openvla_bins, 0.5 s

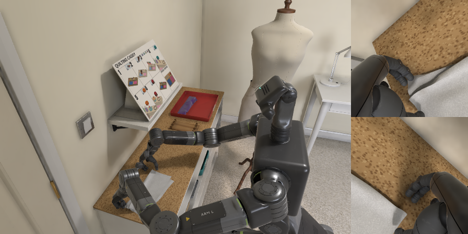R -134 283 1287, 31 85 44, -89 10 44, 54, tips 15 14 124, 23 84 125, 6 81 126, -10 40 66, -21 39 60. L -216 414 1091, 31 84 44, 89 -10 -44, 53, tips 15 -13 124, 23 -82 125, 6 -81 125, -10 -40 66, -22 -39 59. Base. Camera 961, -3 -84 -55

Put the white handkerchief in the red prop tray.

127 105 121 141 80 152 138 128 128 128 128 123 129 128 127 128 128 128 128 128 128 128 123 112 110 148 125 180 138 128 128 128 128 133 128 128 129 128 128 128 128 128 128 128 128 128 128
